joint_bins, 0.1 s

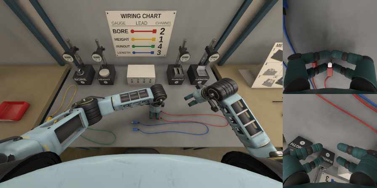R joints -7 43 -2 133 -149 94 90, 422 -305 117, 41 -6 -91, -42 87 -25, 29, tips 19 -22 109, 19 23 109, -19 23 109, -19 -23 109. L joints 49 1 -80 80 -132 90 71, 379 -80 3, 0 0 -100, 100 -7 0, 1, tips 19 10 105, 19 -7 104, -19 -12 107, -19 12 107. Torso joints 792. Base. Head 0 57. Camera 123 -2 618, 54 0 -84, 0 -100 0

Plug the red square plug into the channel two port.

136 127 114 129 127 129 142 65 128 128 128 128 128 128 128 128 128 128 128 128 130 141 131 144 131 122 112 1 128 128 128 128 128 128 128 128 128 128 128 128 128 128 128 128 128 128
